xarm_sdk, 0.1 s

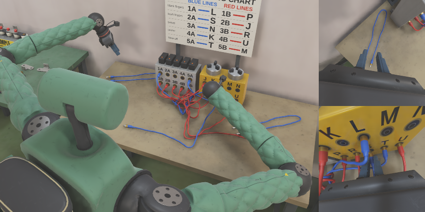R 882 42 57, 65 16 -74, 25 -97 0, 12. L 784 635 181, 32 -27 -91, -64 -76 0, 27. Base. Camera -256 -527 1076, 58 49 -65, 62 -78 -3
right.set_servo_cartesian([882.2, 41.5, 56.8, 179.8, -42.0, 14.5])
right.set_gripper_position(96)
left.set_servo_cartesian([783.6, 634.6, 180.5, 180.0, -25.1, -40.1])
left.set_gripper_position(211)
base.move(0.0, 0.0, 0.0)

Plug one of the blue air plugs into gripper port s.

right.set_servo_cartesian([889.2, 42.8, 55.3, 179.7, -42.0, 14.4])
right.set_gripper_position(2)
left.set_servo_cartesian([783.8, 634.6, 180.3, 179.9, -25.1, -40.1])
